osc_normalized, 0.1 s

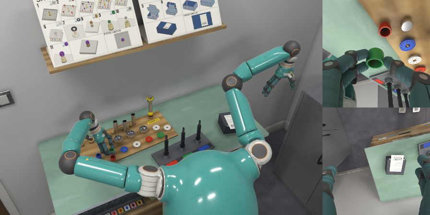R 341 -490 405, 0 0 -100, 0 100 0, 126, tips 0 -75 146, 12 74 147, -12 74 147. L 442 354 114, -17 -37 -91, 92 -40 -1, 22, tips 0 19 145, 12 -19 147, -12 -20 147. Base. Camera -671 374 1376, 72 -19 -67, -26 -96 -1

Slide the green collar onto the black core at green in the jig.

[0.000, 0.000, 0.000, 0.000, 0.000, 0.000, -1.00, 0.000, 0.000, 0.000, 0.000, 0.000, 0.000, 0.000, 0.000, 0.000, -0.005, -0.137, 0.061, 0.000, 0.000, 0.000, 0.89, 0.000, 0.000, 0.000, 0.000, 0.000, 0.000, 0.000, 0.000, 0.000, 0.000, 0.000, 0.000]
